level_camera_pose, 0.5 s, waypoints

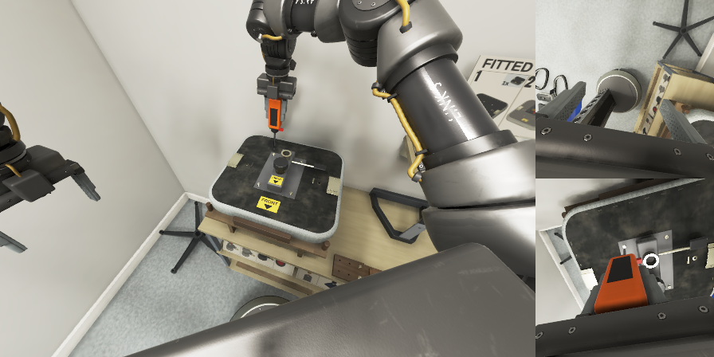R 27 329 557, 0 100 -1, 94 0 -33, 42. L -388 300 158, -9 99 -14, 33 16 93, 110. Base. Head -15 50. Camera 752, 0 77 64, 100 0 0
R507582389500600499594500467042 L403575290491599486533516593110 B500500500 E500500

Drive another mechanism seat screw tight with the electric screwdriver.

R506584389499600499594501467032 B500500501
